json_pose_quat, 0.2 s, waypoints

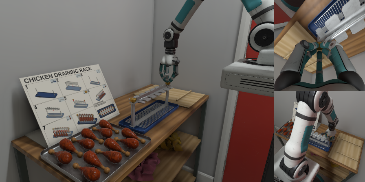R 513 -40 954, 0 0 -100, 100 -2 0, 17, tips 0 -17 146, 16 -5 147, 9 13 147, -10 14 146, -16 -5 146. Base. Camera -10 964 1234, 57 -76 -30, -80 -60 2
{"arm": {"position": [0.513, -0.040, 0.954], "rotation": [0.001, 0.715, 0.699, 0.001], "gripper": 0.017, "thumb": [0.000, -0.017, 0.146], "index": [0.016, -0.005, 0.147], "middle": [0.009, 0.013, 0.147], "ring": [-0.010, 0.014, 0.146], "little": [-0.016, -0.005, 0.146]}, "base": [0.000, 0.000, 0.000]}

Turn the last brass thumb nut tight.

{"arm": {"position": [0.514, -0.040, 0.954], "rotation": [0.001, 0.539, 0.842, 0.001], "index": [0.016, -0.006, 0.147], "middle": [0.010, 0.013, 0.147], "little": [-0.016, -0.006, 0.146]}}
